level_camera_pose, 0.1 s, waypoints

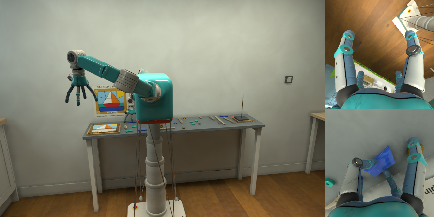R -326 717 2227, 1 100 1, -20 -1 98, 26, tips 0 -18 122, 77 0 121, 0 21 123, -75 0 122. L -419 253 1141, 0 100 0, -11 0 99, 126, tips 0 73 123, 73 0 123, 0 -73 123, -73 0 123. Base. Camera 738, -1 26 97, 100 2 0
R419679807501600501480499598026t500500500i500500500m500500500r500500500 L395563535500600500489500599126t500500500i500500500m500500500r500500500 B500500500

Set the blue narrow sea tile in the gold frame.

R419676807501600501481499598011t500509495i498500501m500485493
